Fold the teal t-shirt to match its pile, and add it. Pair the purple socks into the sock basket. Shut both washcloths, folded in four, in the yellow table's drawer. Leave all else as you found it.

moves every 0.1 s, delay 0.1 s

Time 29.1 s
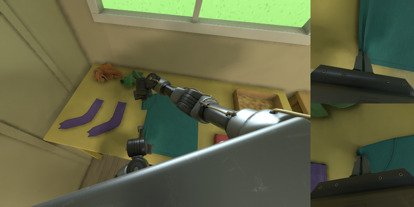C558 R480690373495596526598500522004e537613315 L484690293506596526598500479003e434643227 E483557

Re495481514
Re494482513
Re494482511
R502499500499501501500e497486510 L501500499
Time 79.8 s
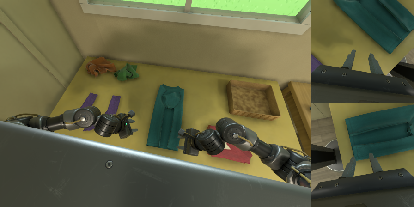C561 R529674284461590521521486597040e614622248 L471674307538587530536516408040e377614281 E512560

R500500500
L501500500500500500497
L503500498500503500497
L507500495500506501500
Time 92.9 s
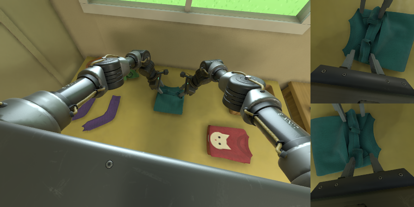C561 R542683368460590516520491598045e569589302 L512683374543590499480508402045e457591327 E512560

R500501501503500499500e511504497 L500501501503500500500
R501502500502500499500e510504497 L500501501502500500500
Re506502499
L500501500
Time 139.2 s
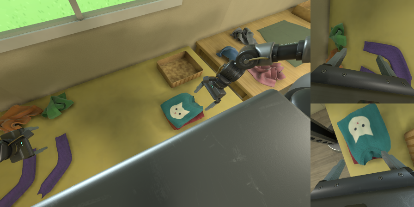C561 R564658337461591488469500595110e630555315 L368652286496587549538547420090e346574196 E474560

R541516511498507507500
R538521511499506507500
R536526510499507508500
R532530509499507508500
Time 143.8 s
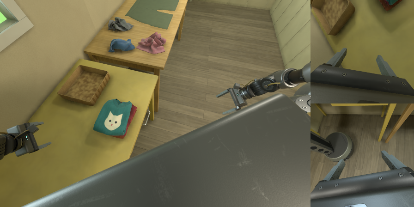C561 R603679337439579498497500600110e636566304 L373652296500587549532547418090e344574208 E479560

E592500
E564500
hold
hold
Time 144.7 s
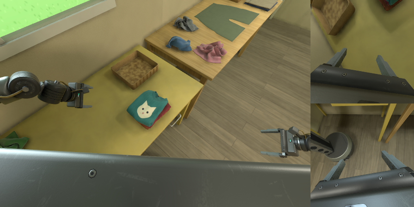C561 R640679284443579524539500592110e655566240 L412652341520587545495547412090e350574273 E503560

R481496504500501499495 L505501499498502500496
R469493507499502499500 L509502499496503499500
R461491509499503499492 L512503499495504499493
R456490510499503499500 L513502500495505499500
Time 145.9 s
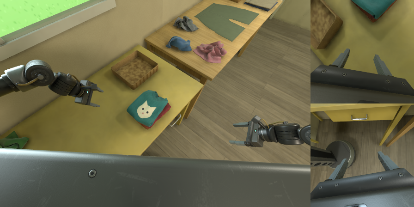C561 R598670294450583526547501588090e655564243 L425655340529592525481531407073e358577285 E503560

R456492509499503499496 L513503499494505498496
R456492509499503498500 L513503498494505498500
R455492509499503498496 L513503498493506499496
R454493509499503498500e484512536 L514503498493506499500
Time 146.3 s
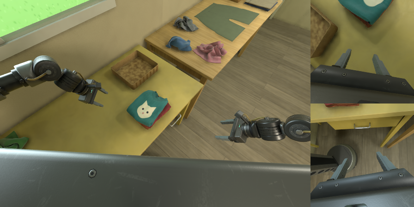C561 R580667298453584527551501586082e652567252 L430656339533593514474523406065e362579290 E503560

R455494509499504499495e481512538 L514503498493507499496
R456495509499504498500 L514504497493507498500
R455495509499504498494 L514504497493507498495
R455494509499504498500 L514504497492507498500
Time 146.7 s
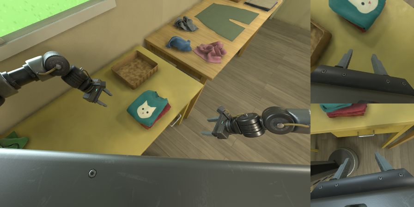C561 R562665302457586529556501583073e645572267 L436657338535594502466515407057e368580296 E503560

R456495508498504498494 L514504497492507498494
R456497508498504498500e457507549 L515504497491508498500e521496520
R455498508499504497496e451504550 L515505496491509499500e521492522
R454499507499504497500e446503548 L516505498494508499500e519491520
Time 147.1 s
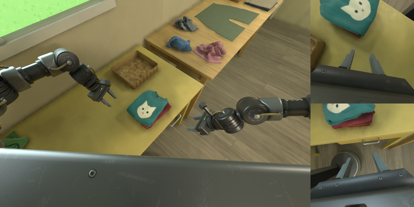C561 R544663306461587529560501580061e631577286 L442659337537592487457505410046e375581303 E503560

R455500507498503498497e443502543 L515507497497506500500e517494515
R454500506498503498500e442500539 L515507497499506501500
R454501506499502498496e440500533 L516507497500506501496
R454502505499502498500e439500528 L516507498501506501500
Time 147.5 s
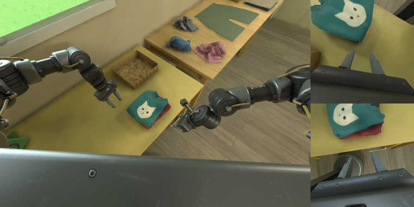C561 R525663309465589529564500577054e609578304 L448662335535591478448500415046e383578310 E503560

R455504506498502498496e441501522 L516508498501506501495
R456505506498502498500e443502516 L517509498501506501500
R456507506498502498495e446504511 L517510497501506501500
R456510504498503498500e446507506 L519512496501507501500
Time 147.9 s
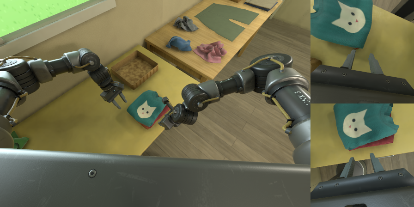C561 R507664311468591528566500575046e586579314 L454665335532592476441500419041e390580313 E503560

R459513503498503498497e450509502 L518513496501508501497
R467515502498503498500 L515512496501508501500
R477514500498502498500 L511510497501506501500
R489508500 L507505498501503501500
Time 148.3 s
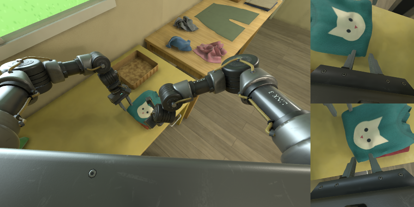C561 R491669313472592526569500572038e566582315 L462670333529592474433500426038e398583316 E503560

L503502499
hold
hold
hold
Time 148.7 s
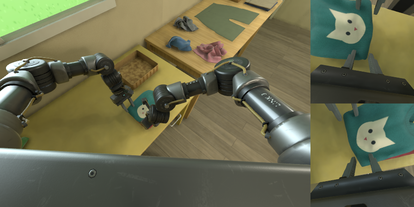C561 R488671313473593526570500572038e562583315 L463671333527593474431500428038e400584317 E503560

R498502499 L501502498500500500503
R497505498500500500505 L503504495500500500505
R496509497 L504508493
R496511498 L504511493
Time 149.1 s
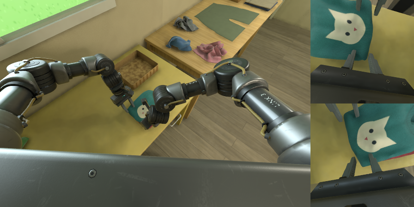C561 R487672313473593526570500572038e561584314 L464672332527593474431500428039e400584316 E503560

R498511499 L502512495
R499510500 L501511498
R501509501 L500509500
R501509500 L500509499
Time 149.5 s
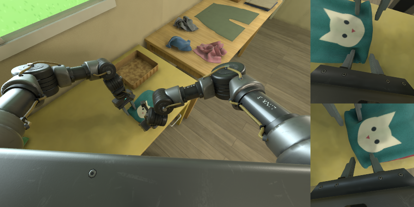C561 R486676313473593526570500572043e561587313 L465677330527593474431500428043e401587315 E503560

R500508499 L500507499
R500507500 L500507499
hold
hold
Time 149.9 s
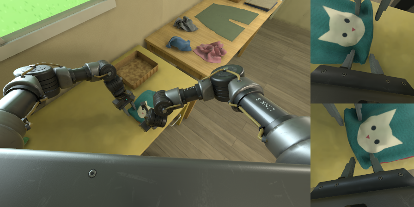C561 R486678313473593527570499572043e560589313 L464679331527593475431501428043e401588316 E503560

hold
R502506502
hold
R504506504
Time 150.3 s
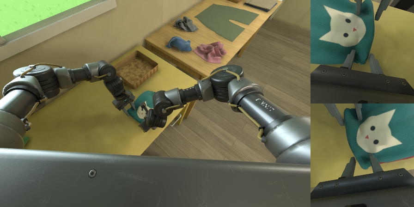C561 R486678313473593527569500572041e561589313 L464679330527593475431501428041e402588316 E503560

hold
hold
hold
hold
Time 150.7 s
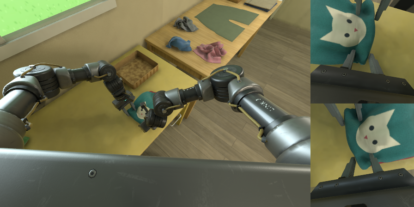C561 R485678313473593526569500572041e561589313 L464678330527593475430501428041e402588316 E503560

hold
hold
hold
hold
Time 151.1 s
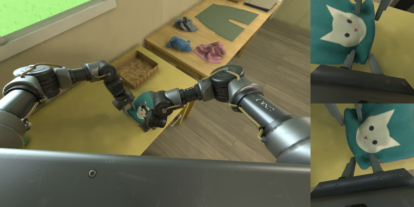C561 R485678313473593526569500572041e561589313 L464678330527593474430501428041e402588316 E503560

hold
hold
hold
hold
hold
hold
hold
L502506503
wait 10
R503504504 L502504503
R503503504 L501502502
hold
R503503503
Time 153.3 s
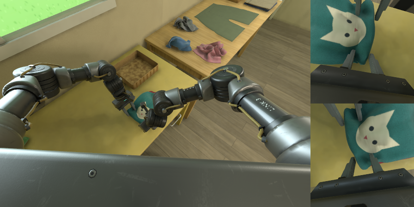C561 R486678312473593526569500572042e560589313 L464678330527593474430501428042e401588316 E503560

R502503502
hold
hold
R503503503500500500494 L502503502500500500495
R503503503500500500490e500497501 L502503503500500500490
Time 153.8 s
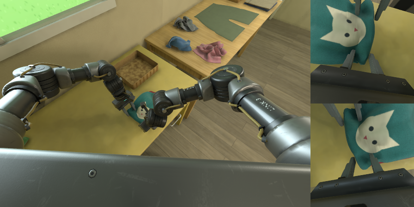C561 R486678313473593526569500572042e560589313 L464678330527593474430500428042e401588316 E503560

R503503504e500497501 L503503503
R501503502499500500493 L501503502499500501494
R502503502 L501503502
R501503501499500500494 L501503501499500501494
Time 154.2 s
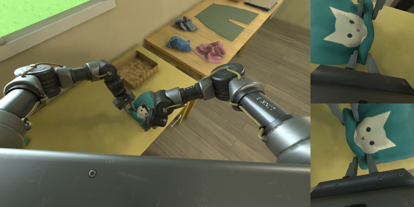C561 R486678313473593526570500572026e560588313 L465678331527593474430500428027e402588316 E503560

R501503502 L501503501
R501503501499500500494 L500503501500500500494
R501503502 L500503501500500500500
R501503501500500500493 L500503501500500500493
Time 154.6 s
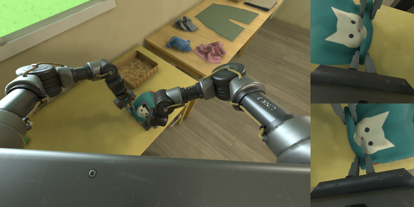C561 R487678314473593526570500572017e561588313 L465678331527593474430501428017e403588316 E503560

R501503502 L501503501
R501503502499500500495 L501503502500500501495
R502503502 L502503502
R502503503500500500495 L502503502500500500495
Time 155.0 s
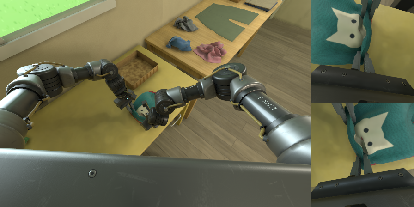C561 R488678315473593526569500572009e562588313 L466678332527593474430500428010e404588317 E503560

R502503503500500500495 L502503503500500500495
R502503503 L502503503500500500495
L502503503500500500495
hold
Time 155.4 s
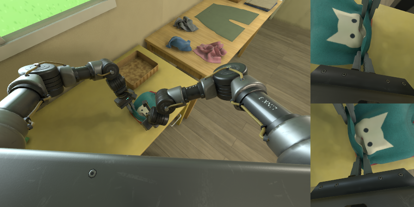C561 R488678315473593526569500572008e563588314 L467678332527593474430500428009e405588317 E503560

hold
hold
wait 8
R503496503 L502496503
R504489504501501499500 L503489504501500499500
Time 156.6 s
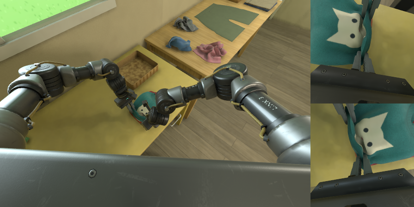C561 R488678315473593526569500572008e563588314 L467678332527593474430500428009e405588317 E503560

R504479506502501498500 L505479507502500498500
R505471506502500498500e498477509 L506471508502500498500
R506466507502500498500e499472510 L507466509502500498500
R507466507502500498500e501472510 L508466509502500498500
